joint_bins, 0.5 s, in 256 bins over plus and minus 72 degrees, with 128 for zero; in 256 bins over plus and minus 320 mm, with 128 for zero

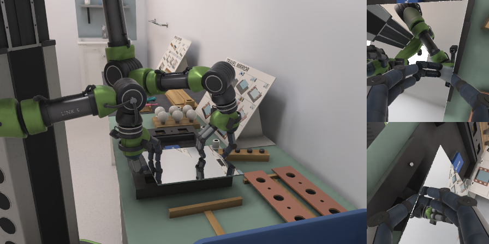R joints -40 -19 117 -1 -98 -39, 301 33 75, 14 63 -77, 14 75 64, 11, tips 0 -20 144, 12 7 144, -12 10 145. L joints -13 1 101 -14 -88 -134, 451 125 76, -28 -20 -94, 78 52 -35, 50, tips 0 42 145, 12 -24 145, -12 -27 145. Torso joints 687. Base. Camera 615 -682 505, -28 89 -37, 95 31 3

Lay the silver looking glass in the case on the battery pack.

94 135 122 128 126 163 0 128 128 128 128 128 128 128 128 128 149 110 145 134 133 108 71 128 127 128 128 128 128 128 129 128 128 128 128 128
